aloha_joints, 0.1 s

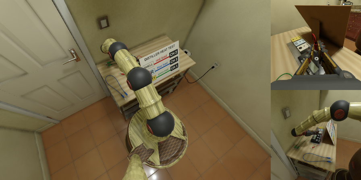R joints 7 62 23 46 -50 101 -38, 610 -278 149, -65 -67 -35, -73 69 2, 12. Torso joints 286. Base. Camera 31 152 957, 35 -27 -90, -60 -80 0
[0.120, 1.088, 0.409, 0.806, -0.864, 1.756, -0.668, 0.09, 0.286, 0.000, 0.000, 0.000]

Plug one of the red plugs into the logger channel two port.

[0.120, 1.093, 0.408, 0.803, -0.864, 1.757, -0.668, 0.00, 0.286, 0.000, 0.000, 0.000]
